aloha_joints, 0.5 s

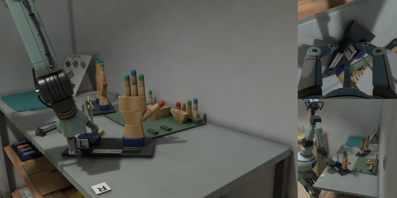R joints 36 19 136 74 39 -150, 338 -104 46, 37 38 -85, 58 61 53, 51, tips 0 -34 147, 29 17 147, -29 17 147. Torso joints 252. Base. Camera 24 -882 372, 59 78 -22, 79 -61 -3
[0.632, 0.326, 2.375, 1.296, 0.677, -2.620, 0.36, 0.000, -0.034, 0.147, 0.029, 0.017, 0.147, -0.029, 0.017, 0.147, 0.252, 0.000, 0.000, 0.000]

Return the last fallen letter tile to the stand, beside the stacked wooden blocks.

[0.675, 0.241, 2.353, 1.114, 0.706, -2.429, 0.36, 0.000, -0.033, 0.147, 0.029, 0.017, 0.147, -0.029, 0.017, 0.147, 0.252, 0.000, 0.000, 0.000]
